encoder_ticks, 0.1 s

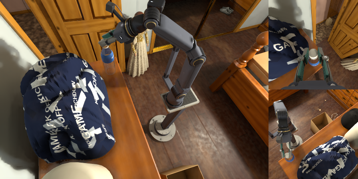R joints 1 -2 -13 57 -18 73 -162, 501 -167 1515, 67 -46 -58, -57 -82 0, 28. Camera 541 315 1920, -17 -46 -87, -94 33 1
2060,2025,1904,2697,1844,2874,201,28

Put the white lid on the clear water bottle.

2059,2017,1906,2718,1839,2862,207,1
